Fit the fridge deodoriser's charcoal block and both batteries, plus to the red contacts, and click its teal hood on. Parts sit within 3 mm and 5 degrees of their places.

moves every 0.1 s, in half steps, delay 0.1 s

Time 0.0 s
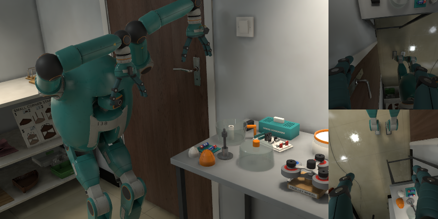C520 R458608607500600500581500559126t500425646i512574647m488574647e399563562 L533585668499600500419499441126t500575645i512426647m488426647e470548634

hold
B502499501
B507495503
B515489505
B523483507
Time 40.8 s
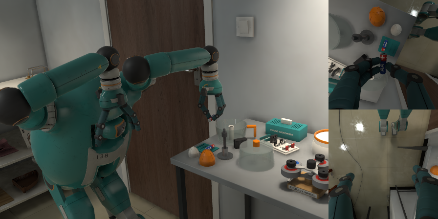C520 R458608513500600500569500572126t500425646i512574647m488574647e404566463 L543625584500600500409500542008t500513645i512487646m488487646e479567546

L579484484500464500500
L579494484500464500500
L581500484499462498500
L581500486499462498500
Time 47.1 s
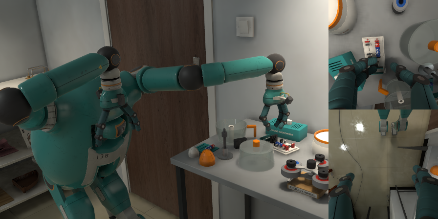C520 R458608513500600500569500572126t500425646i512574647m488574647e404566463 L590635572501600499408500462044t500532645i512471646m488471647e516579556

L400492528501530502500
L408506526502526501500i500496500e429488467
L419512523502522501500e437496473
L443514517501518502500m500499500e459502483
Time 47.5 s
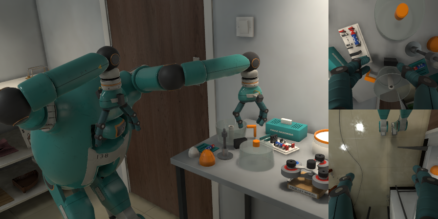C520 R458608513500600500569500572126t500425646i512574647m488574647e404566463 L570634577501600500402501481061t500540646i512462647m488462647e500577548

L466518510501512502500e478508490
L485514505501506502500e488502495
L494510502
L498506501500502500500
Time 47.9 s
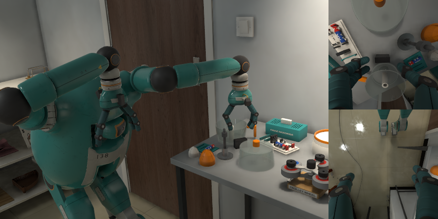C520 R458608513500600500569500572126t500425646i512574647m488574647e404566463 L565637578500600500401500486061t500540646i512461647m488462647e497578547

hold
hold
hold
L503526503500494500500
L504552507500488500500
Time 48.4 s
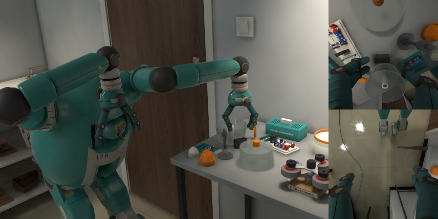C520 R458608513500600500569500572126t500425646i512574647m488574647e404566463 L565638578500600500401500487061t500540646i512461647m488462647e497579546

L503562511501490502500
L502556514500494500500
L499544511
L497532505
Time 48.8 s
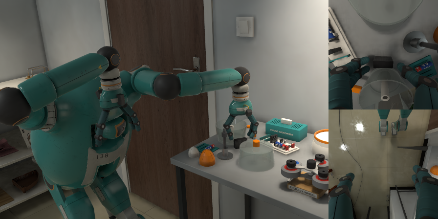C520 R458608513500600500569500572126t500425646i512574647m488574647e404566463 L566651581500600500402500480061t500540646i512461647m488462647e499586546

L499516502
hold
L500500500
Lt500496500i500504500m500504500
Lt500495500i500505500m500505500
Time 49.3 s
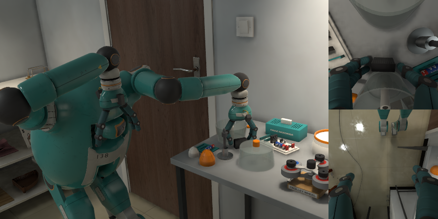C520 R458608513500600500569500572126t500425646i512574647m488574647e404566463 L566654581500600500402500480060t500539646i512462647m488462647e500587546

Lt500495500m500505500
Lt500495500i500505500m500505500
Lt500495500i500505500m500505500
Lt500495500i500505500m500506500
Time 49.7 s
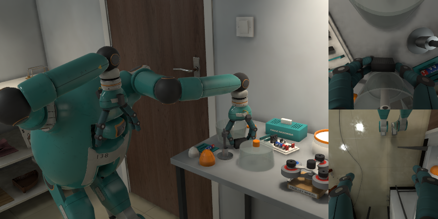C520 R458608513500600500569500572126t500425646i512574647m488574647e404566463 L566654581500600500402500480048t500533646i512468647m488468647e500587546

Lt500499500i500506500m500506500
Lt500496499i500503499m500503499
Lt500490497i500507498m500506498
Lt500483495i500510497m500510497
L502496499t500483495i500511497m500511497
L503480497i500512497m500512497
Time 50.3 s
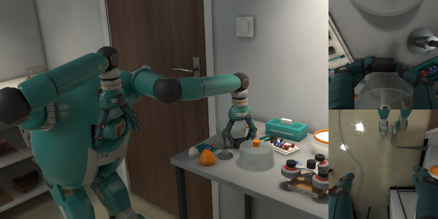C520 R458608513500600500569500572126t500425646i512574647m488574647e404566463 L566654581500600500402500480045t500531645i512469646m488470647e500587546

L506460492t500484496e501474504
L517440487e509462510
L529430487500498500500e514462512
L546442499496488495500e526468517
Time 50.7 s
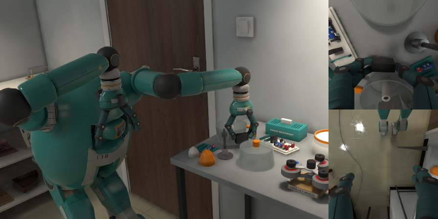C520 R458608513500600500569500572126t500425646i512574647m488574647e404566463 L568644579500600500402500480045t500531645i512469646m488470646e501580547

L555468515493478490500
L563482527490472486500
L564490533489470485500
L564494533489470485500
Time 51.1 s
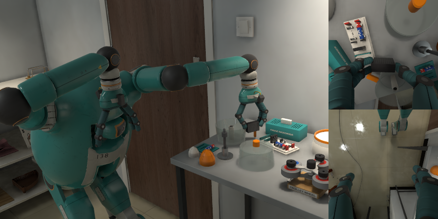C520 R458608513500600500569500572126t500425646i512574647m488574647e404566463 L581637583508600495407506464045t500531645i512469646m488470646e510578552

L559496530492472486500
L545510524493480490500
L527524515496490495500
L512526507e510506505
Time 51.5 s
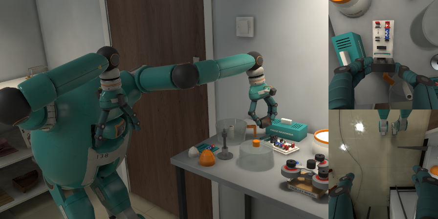C520 R458608513500600500569500572126t500425646i512574647m488574647e404566463 L592638589518598491415511448045t500531645i512469646m488470646e517580556

L505520503499500498500e502502501
L500510500
L500506500
L500502500
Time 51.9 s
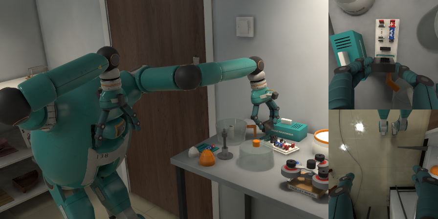C520 R458608513500600500569500572126t500425646i512574647m488574647e404566463 L593641589519598491416511448045t500531645i512469646m488470646e517580556

L500502500
hold
hold
hold
L500510500
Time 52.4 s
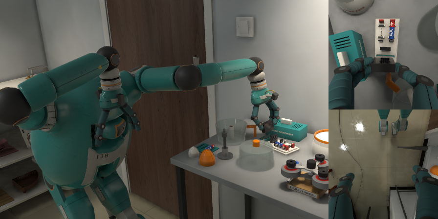C520 R458608513500600500569500572126t500425646i512574647m488574647e404566463 L593642589519598491416511448045t500531645i512469646m488470646e517580556

L501520498502500501500
L501522498
L501516498
L500514500501500502500
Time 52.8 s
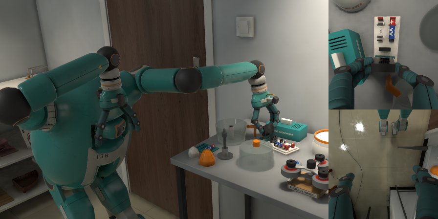C520 R458608513500600500569500572126t500425646i512574647m488574647e404566463 L593645589518598492416511448045t500531645i512469646m488470646e518583556

L500514500
L499510502500500500500
L497504505
L497500505502500501500
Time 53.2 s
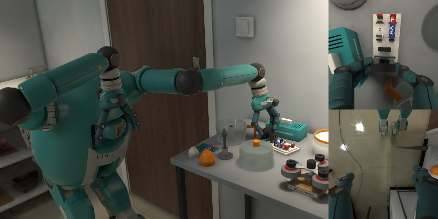C520 R458608513500600500569500572126t500425646i512574647m488574647e404566463 L593648589518598492415511448045t500531645i512469646m488470646e518584556

L499500502507500504500
L501502498513498509500
L500504492517498509500
L498502492515498508500
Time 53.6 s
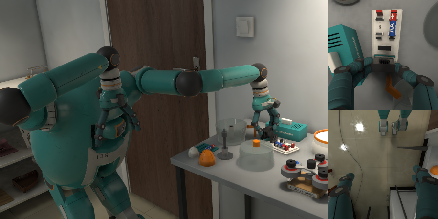C520 R458608513500600500569500572126t500425646i512574647m488574647e404566463 L593648589513599501415511448045t500531645i512469646m488470646e518587555

L496502493506498506500
L497504497498500509500
L502508501493500512500
L505512503493500512500
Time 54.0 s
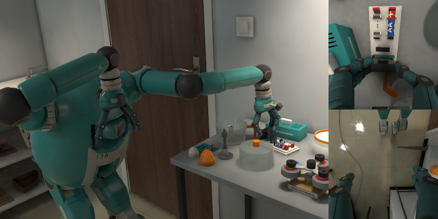C520 R458608513500600500569500572126t500425646i512574647m488574647e404566463 L592649588506600502415506448045t500531645i512469646m488470646e520587557

L505512503495500510500
L505510503495500506500
L502508501499500502500
L502504499501500502500
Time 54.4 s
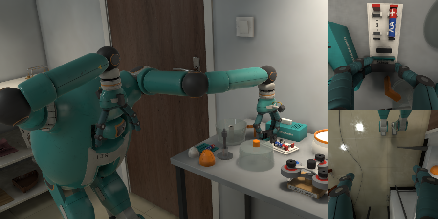C520 R458608513500600500569500572126t500425646i512574647m488574647e404566463 L593651589501600499415500447044t500531645i512470646m488470646e524588560

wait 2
Lt500488497i500509498m500509498
Lt500496500i500503500m500503500
Lt500501500i500499500m500499500
Lt500502500i500498500m500498500
Lt500503500i500497500m500497500
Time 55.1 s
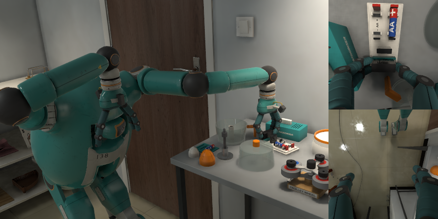C520 R458608513500600500569500572126t500425646i512574647m488574647e404566463 L593651588500600499415500447048t500534645i512468646m488469646e524588560

Lt500504500i500496500m500496500
Lt500505500i500495500m500495500
Lt500503500
Lt500502500m500497500
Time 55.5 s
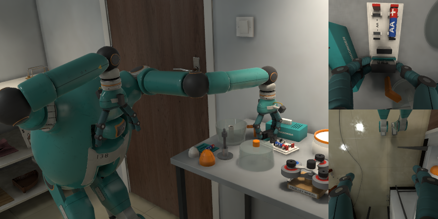C520 R458608513500600500569500572126t500425646i512574647m488574647e404566463 L593651588500600499415500447057t500538645i512463646m488464646e524588560

hold
L500496500
L500478500
L498458501500498500500t500496500i500504500m500504500e499474502
L498442501500486500500t500488500i500512500m500512500e497466503
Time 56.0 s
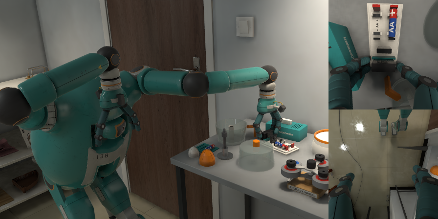C520 R458608513500600500569500572126t500425646i512574647m488574647e404566463 L593648589500600499415500447058t500538645i512463646m488463646e524586560

L493436498500472500500e492464500
L476426497500454500500t500488500i500512500m500512500e474462489
L456420494500440500500t500498500i500501500m500501500e460464479
L432430489500432500500t500495499i500503499m500504499e445470469
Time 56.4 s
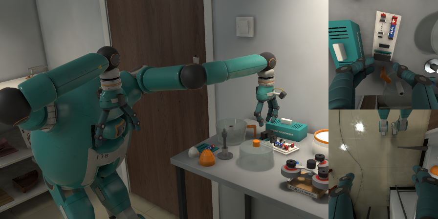C520 R458608513500600500569500572126t500425646i512574647m488574647e404566463 L590633588501600499431500427034t500526645i512475646m488475646e519578558

L417448488501430502500t500497500i500503500m500503500e432478462
L406468485501430502500t500496500m500504500
L402482486501432502500t500496501i500504501m500504501
L397494485502432501500t500499500i500500501m500500501
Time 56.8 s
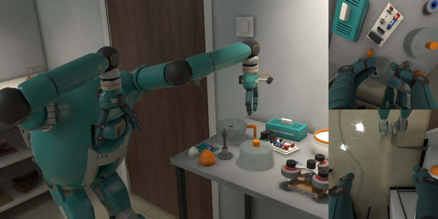C520 R458608513500600500569500572126t500425646i512574647m488574647e404566463 L571624585501600499476500403028t500522645i512478646m488478646e503576549

L399504485501430502500t500494498i500505499m500505499e414522464
L400518487501430502500t500499500i500503500m500502500e413528470
L404530487501432502500t500495499i500505499m500505499e411522477
L415548488501432502500t500491497i500507498m500508498e418526483
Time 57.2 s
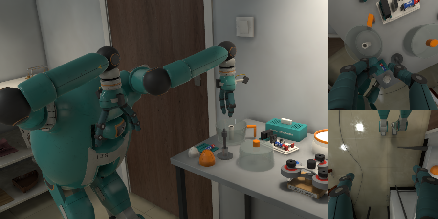C520 R458608513500600500569500572126t500425646i512574647m488574647e404566463 L550625582501600500527500404021t500519645i512481646m488481646e484581542

L430562490498434501500t500502501i500499500m500499500e426522489
L454570493501446502500i500498501m500498501e450522494
L476564497501462502500e474526495
L491546498501480502500t500503501e491516498
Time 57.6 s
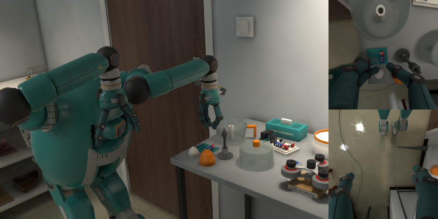C520 R458608513500600500569500572126t500425646i512574647m488574647e404566463 L536638580500600500565500424019t500519645i512482646m488482646e472586541

L496528499m500499500e496504499
L500514500e498490501
L498508501500500500500e498492501
L500500500e496488501
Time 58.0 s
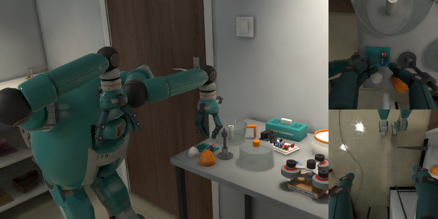C520 R458608513500600500569500572126t500425646i512574647m488574647e404566463 L536644580500600500570501428022t500520646i512481647m488481647e471586541

Le498496501
L502500499
hold
hold
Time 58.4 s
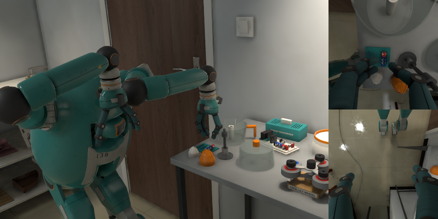C520 R458608513500600500569500572126t500425646i512574647m488574647e404565463 L536644580500600500570500428022t500520646i512481647m488481647e471585541

hold
L497518497e494496500
L496538495e494494500
L496546495e498496501
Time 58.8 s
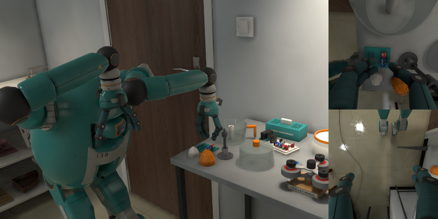C520 R458608513500600500569500572126t500425646i512574647m488574647e404566463 L535648580500600500569500428022t500520646i512481647m488481647e471585541

L497542497e502494501
L499532496498500499500e500496500
L498526501
L500518500
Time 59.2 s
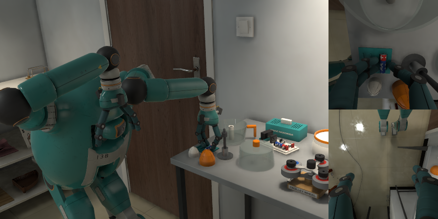C520 R458608513500600500569500572126t500425646i512574647m488574647e404566463 L535656579500600500569500428022t500520646i512481647m488481647e471584541

L500512500
hold
hold
L501504498
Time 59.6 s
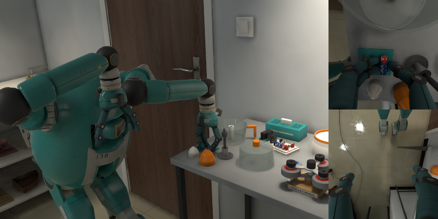C520 R458608513500600500569500572126t500425646i512574647m488574647e404566463 L535656579500600500570500428021t500520646i512482646m488481646e471585541

L501500498t500495500i500503501m500503501
L499498498i500504501m500504501
Lt500494500i500505500m500505500
Lt500501500i500507500m500506500
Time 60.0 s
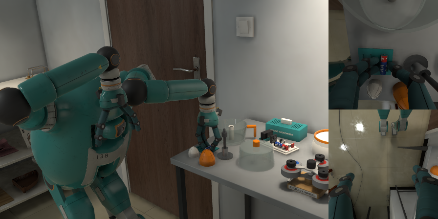C520 R458608513500600500569500572126t500425646i512574647m488574647e404566463 L535656579500600500570500428015t500516646i512484647m488484647e471585541

Li500507500m500506500
Li500506500m500506500
Lt500498499i500502499m500502499
L502502499t500494498i500503498m500503498
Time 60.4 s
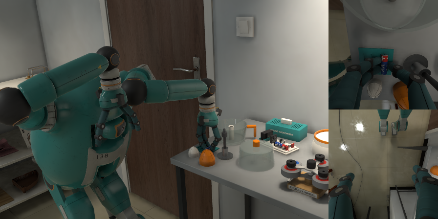C520 R458608513500600500569500572126t500425646i512574647m488574647e404566463 L534656579500600500570500428012t500518646i512489648m488489647e471585541

Lt500492498i500504498m500503498
Lm500504498
L500498500i500505498
Lt500494498i500506498m500506498
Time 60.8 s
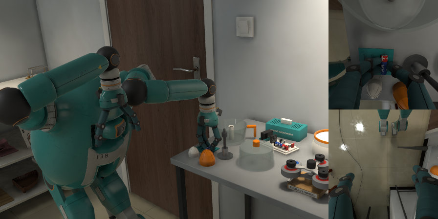C520 R458608513500600500569500572126t500425646i512574647m488574647e404566463 L535656579500600500569500428009t500515645i512489647m488489646e471585541

L500498500t500493497i500507497
L500496500
L500492500t500491496i500507497m500507497
L502472499
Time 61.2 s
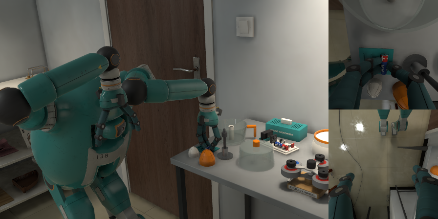C520 R458608513500600500569500572126t500425646i512574647m488574647e404566463 L535655579500600500569500428009t500515645i512489646m488489646e471584541

L504446501500502500500
L511422501502512499500
L521408500502526499500e508438514
L537406499500542500500
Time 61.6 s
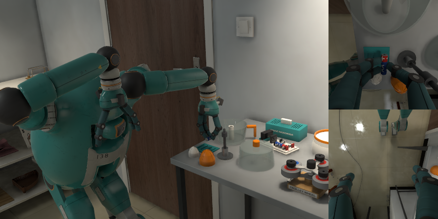C520 R458608513500600500569500572126t500425646i512574647m488574647e404566463 L537640579501600500562500422008t500515645i512489646m488489646e471575543

L554414498500556500500
L573432499502560499500
L587448497502562499500e573456526
L596466498500562500500e582464529
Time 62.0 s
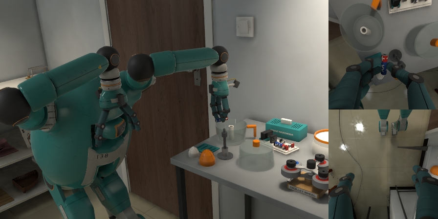C520 R458608513500600500569500572126t500425646i512574647m488574647e404566463 L552625579500600500524500403008t500515645i512489646m488489646e483564547

L601482496500562500500e588472534
L603494496500562500500
L605498495500562500500
L604506498500562500500
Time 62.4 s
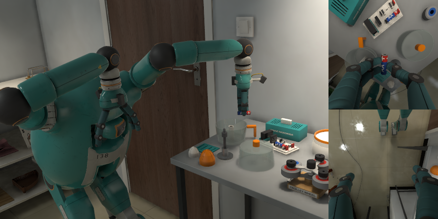C520 R458608513500600500569500572126t500425646i512574647m488574647e404566463 L574622578499600500478500403008t500515645i512489646m488489646e503560555

L604512498499562498500
L599522497499562498500e584518548
L594536494500562500500e583526552
L580554495500560500500
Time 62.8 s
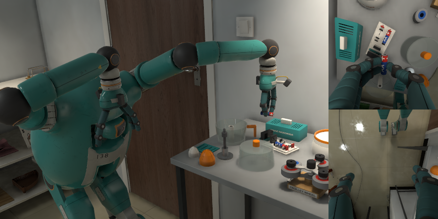C520 R458608513500600500569500572126t500425646i512574647m488574647e404566463 L596626577499600501436500423008t500515645i512489646m488489646e522565566

L561568496498554499500
L537564497498538499500
L516548499499520498500
L506532498499508498500
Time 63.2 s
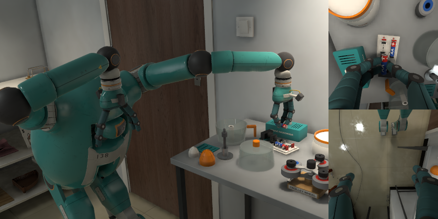C520 R458608513500600500569500572126t500425646i512574647m488574647e404566463 L605639577500600500417500445008t500515645i512489646m488489646e530574570

L502520499
L500510500
L499506498
hold
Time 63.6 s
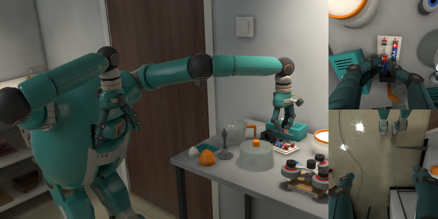C520 R458608513500600500569500572126t500425646i512574647m488574647e404566463 L605642577500600500416500445008t500515645i512489646m488489646e531575570

hold
hold
L509514487500502500500
L516530476
L516540478501502502500
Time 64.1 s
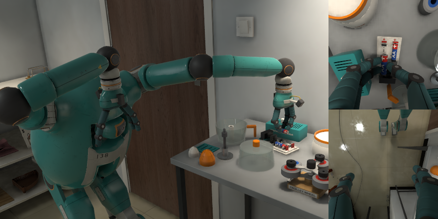C520 R458608513500600500569500572126t500425646i512574647m488574647e404566463 L606644575500600500416500446008t500515645i512489646m488489646e532578570

L512536484500502500500
L506530492500502500500
L501520498t500494498i500505498m500505498
L500510500t500498499i500502499m500502499
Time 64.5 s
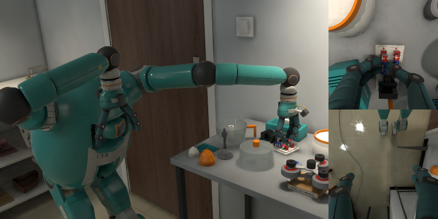C520 R458608513500600500569500572126t500425646i512574647m488574647e404566463 L608651572500600500415500447008t500515645i512489646m488489646e534584571

L500504500t500501500i500499500m500499500
Lt500502500i500497500m500498500
Lt500503500i500496500m500496500
Li500497500
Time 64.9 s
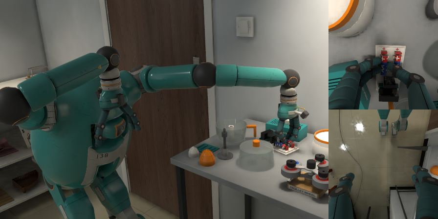C520 R458608513500600500569500572126t500425646i512574647m488574647e404566463 L609652572500600500415500447012t500517645i512487646m488488646e534584571

Lt500502500
Li500497500m500497500
Lt500499500
L500492500t500499500
L500484500t500496500i500504500m500504500
